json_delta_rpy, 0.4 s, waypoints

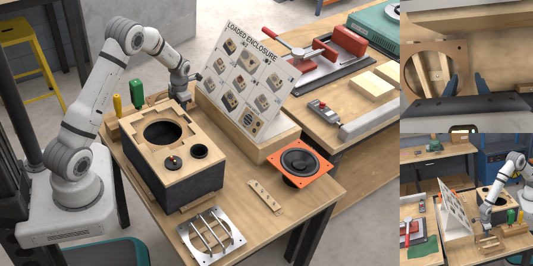R 470 388 34, 0 0 -100, 35 -94 0, 40. Base. Camera 249 -859 1143, 17 69 -70, 98 -22 2

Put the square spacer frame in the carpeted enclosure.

{"arm": {"position": {"x": 0.1, "y": 0.1, "z": -0.3}, "grip": 0.06}}
